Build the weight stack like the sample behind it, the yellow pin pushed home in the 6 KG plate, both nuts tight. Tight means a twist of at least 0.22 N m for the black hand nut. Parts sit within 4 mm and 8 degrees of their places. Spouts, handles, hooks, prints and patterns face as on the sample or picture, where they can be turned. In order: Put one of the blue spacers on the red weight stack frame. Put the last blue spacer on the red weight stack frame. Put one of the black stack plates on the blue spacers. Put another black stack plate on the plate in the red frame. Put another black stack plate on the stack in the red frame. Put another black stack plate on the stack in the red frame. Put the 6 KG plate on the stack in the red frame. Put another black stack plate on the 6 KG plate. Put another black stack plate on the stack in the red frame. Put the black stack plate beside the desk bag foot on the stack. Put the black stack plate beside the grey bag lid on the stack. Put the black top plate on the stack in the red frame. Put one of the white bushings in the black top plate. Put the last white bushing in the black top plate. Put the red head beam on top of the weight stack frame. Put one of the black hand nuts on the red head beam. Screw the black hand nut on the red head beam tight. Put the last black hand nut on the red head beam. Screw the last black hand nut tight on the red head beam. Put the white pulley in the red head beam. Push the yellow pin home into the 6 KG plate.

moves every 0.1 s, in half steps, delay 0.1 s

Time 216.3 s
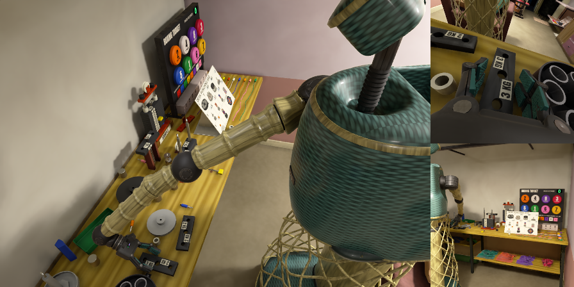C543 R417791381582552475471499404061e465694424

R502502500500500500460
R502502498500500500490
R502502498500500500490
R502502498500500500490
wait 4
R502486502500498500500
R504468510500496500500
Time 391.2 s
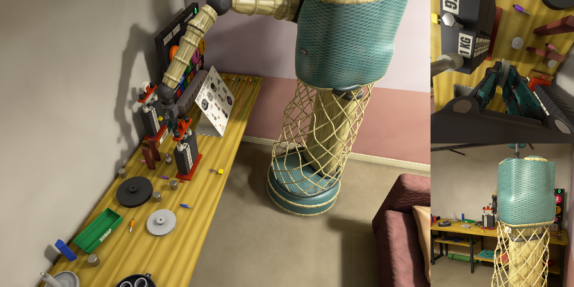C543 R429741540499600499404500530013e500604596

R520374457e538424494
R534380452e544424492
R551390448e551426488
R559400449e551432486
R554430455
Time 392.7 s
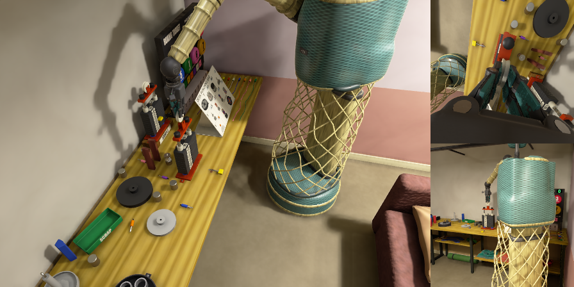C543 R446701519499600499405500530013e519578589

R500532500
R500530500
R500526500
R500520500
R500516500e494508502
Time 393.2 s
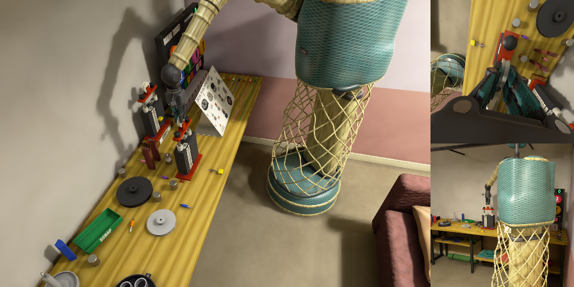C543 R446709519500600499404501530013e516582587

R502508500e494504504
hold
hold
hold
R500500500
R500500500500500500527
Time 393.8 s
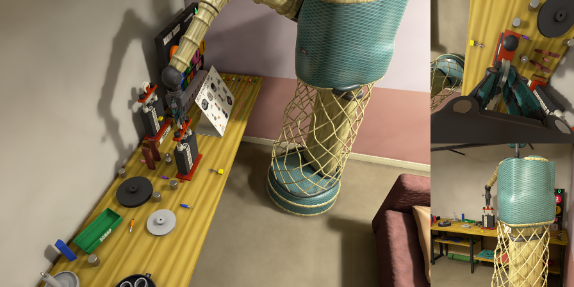C543 R446712519500600499404500530013e515584588

hold
hold
hold
hold
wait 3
Re494502510
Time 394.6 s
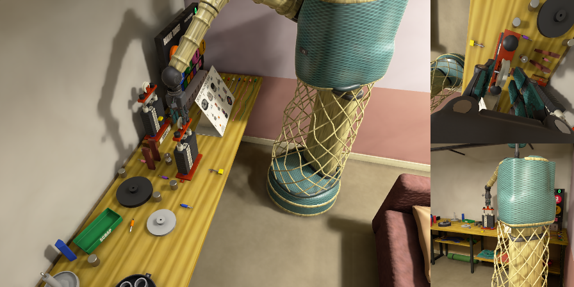C543 R446712519500600499404500530040e515584588

Re479506527
Re468508539
Re464512542
R500500500e466514542
Re466518542
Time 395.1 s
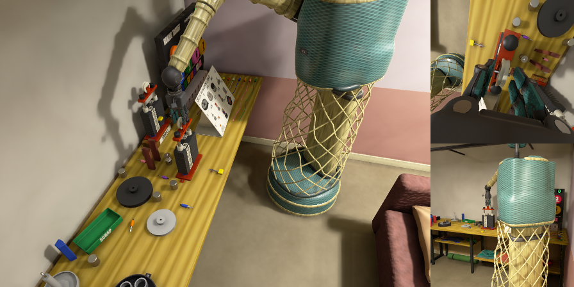C543 R446712519500600499404500529040e510585595

Re466520540
hold
hold
hold
R502484498
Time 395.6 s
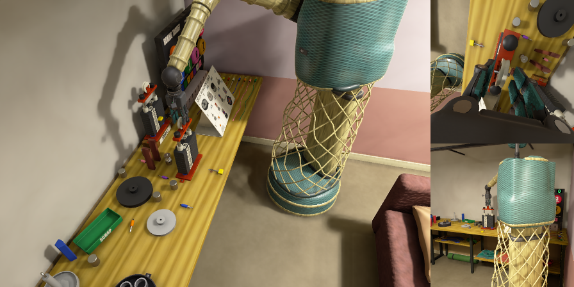C543 R446712519500600499404500529040e504589602

R504466498500498500500e525468489
R514444497500488500500e541448480
R528434491502476500500e541446488
R545448486504464500500
R555478485504454500500
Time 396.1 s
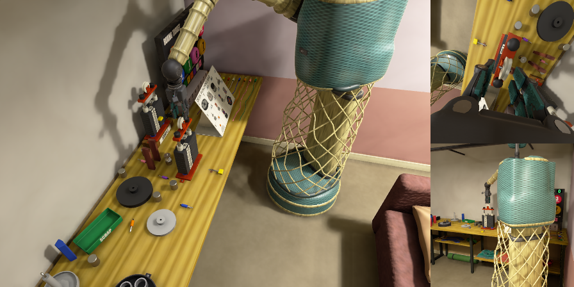C543 R449701518500600499402500521040e510580600

R565522481504446500500
R571554479504440500514e501512484
R573584477506444500500e493534474
R563600479504450500500
R559612483502456500500
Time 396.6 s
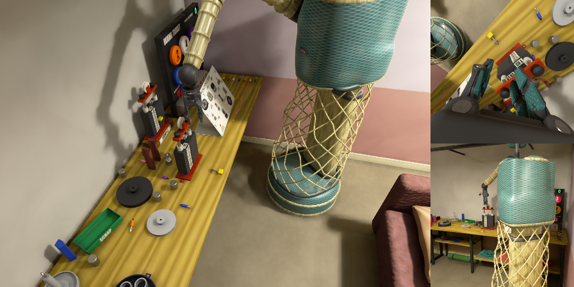C543 R466709513498600503404499472054e512580596

R553614484502460500500e494560458
R549614486502460502500e494566458
R549616486502460502500e498570456
R549616486502458502500e502572454
R549616484502454502500e504576454
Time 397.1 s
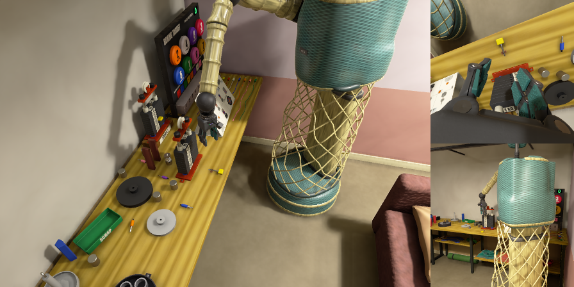C543 R480740509496600505423500437054e511597584

R547616484502450504500e508578454
R547616486502448504500e510578458
R541608488500450504500
R530594491500458504500
R518570495500474502500
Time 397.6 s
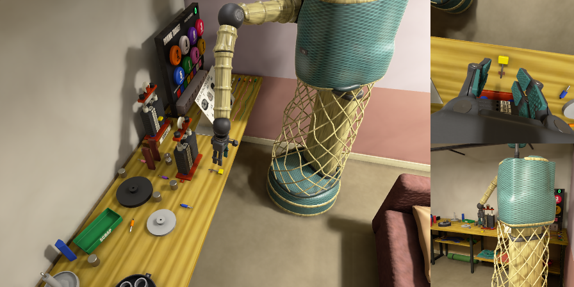C543 R493771504491600504459500409054e513618572

R508544498500488502500
R502520500
hold
hold
hold
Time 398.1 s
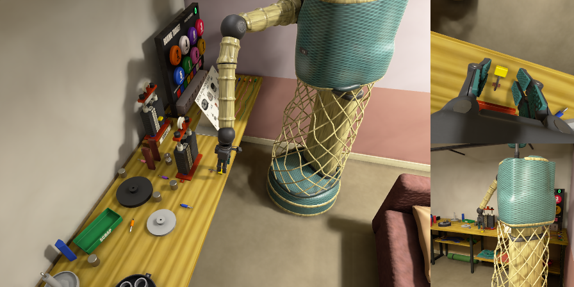C543 R495782504489599503471500404054e515626568

hold
R500514500e494514506
R500528500498500500500
R500542502
R498542500
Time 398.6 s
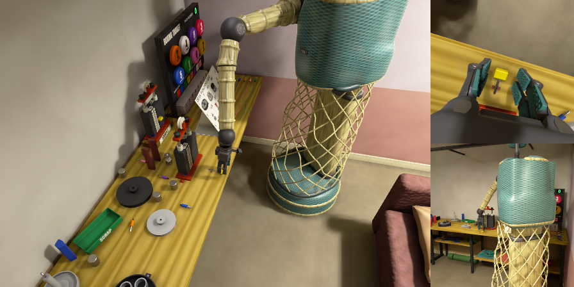C543 R495786504489599503471499404054e514629569

R502538500
R500524500
R500512500
hold
hold
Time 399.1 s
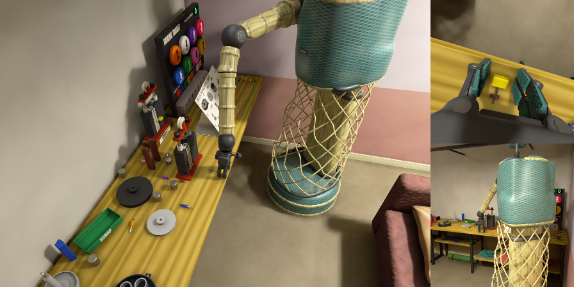C543 R495794504489599502471499404054e515637567

R502498500500500500460
R502500500500500500460
R500500500500500500460
R500500500500500500469
hold
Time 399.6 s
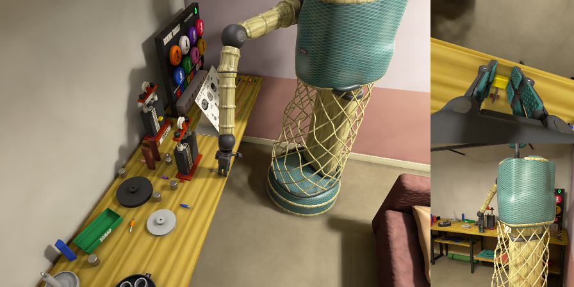C543 R495793504489599502471499404031e515636567

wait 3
R500486500
R498470502
R488444503e487456517
R476430507
R453432514
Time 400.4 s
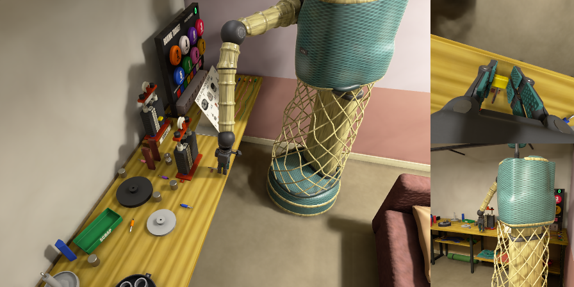C543 R494787504489599502471499404031e514631569

R443446517
R441450519
R449450516e472474541
R461464512
R470482509
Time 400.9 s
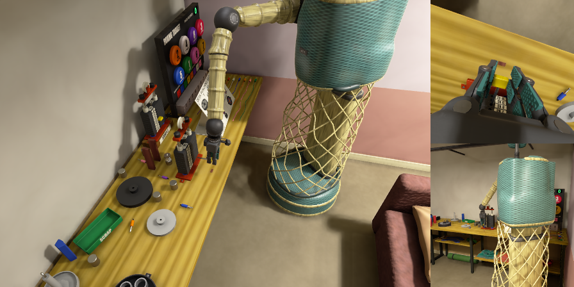C543 R481771508489599502471499404031e507621579

R482494505
hold
hold
hold
hold
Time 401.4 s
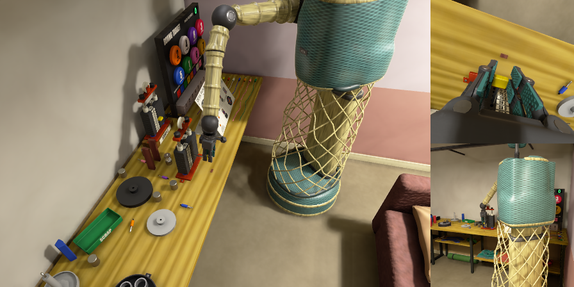C543 R477769510489599502471499404031e505620582

R492500502
R484500503
R480498505
R480500507498498500500
R474500509
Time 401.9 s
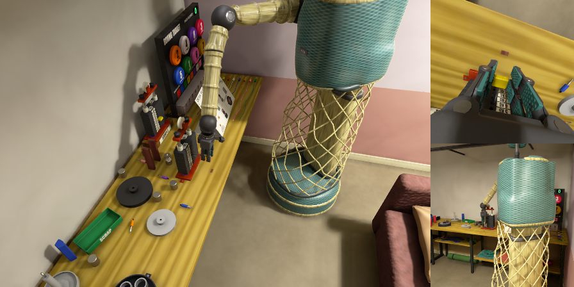C543 R474769510489599502471499404031e504621583

R463500510
R451500514
R447500514
R453500512
R463500510
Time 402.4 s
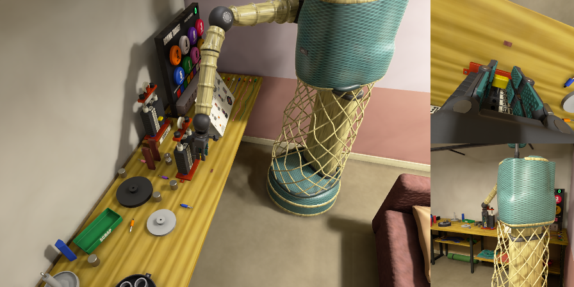C543 R466769513490600502471499404031e501623587

R470500509
R474500507
R476500507e494506510
R478500505e494508508
R482500505
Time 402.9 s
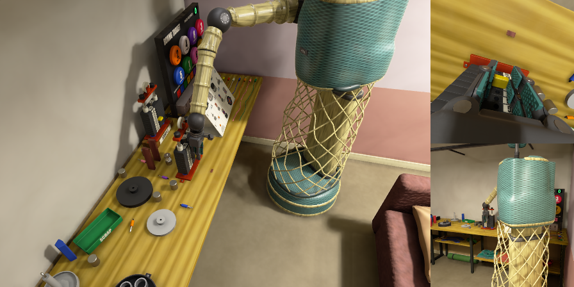C543 R460769515490600501472499404031e498626590

hold
hold
R492500502500500502500
R498500500500500500523
R500500500
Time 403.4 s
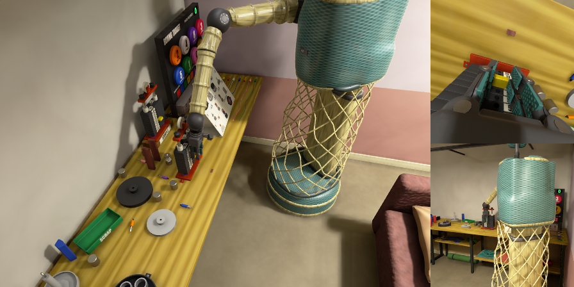C543 R460769515490600501471498404031e498626591

hold
hold
R504498498
R514492495
R528486491
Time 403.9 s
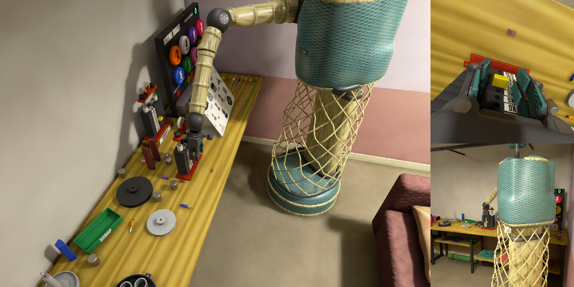C543 R460769515490600501471499404054e498626591

R543476488
R553468484
R557452483e519448489
R557436483
R557424483
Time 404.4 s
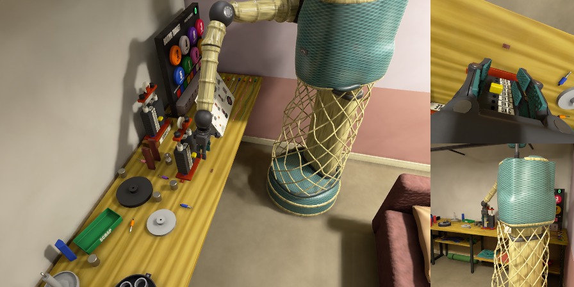C543 R471762511490600501471498404054e503616587

R555422485
R543438486e518448503
R526460491500500498500
R510484496
R500494498
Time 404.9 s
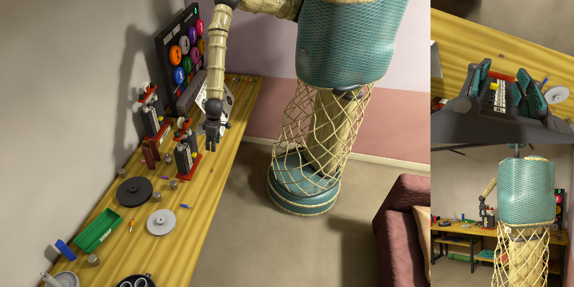C543 R484745507490600501471498404054e508600586

hold
hold
hold
hold
hold
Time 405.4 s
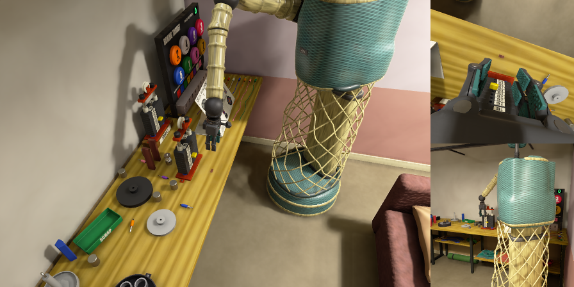C543 R484744507491600501471498404054e508599586

hold
hold
hold
hold
hold
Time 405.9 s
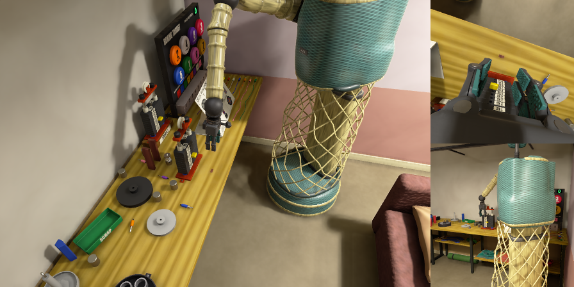C543 R484744507491600501471498404054e508599586

hold
hold
hold
hold
hold
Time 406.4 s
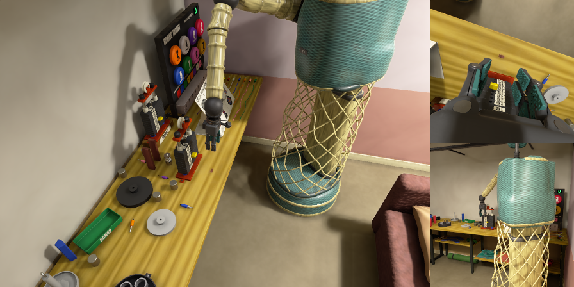C543 R484744507491600501471498404054e508599586

done
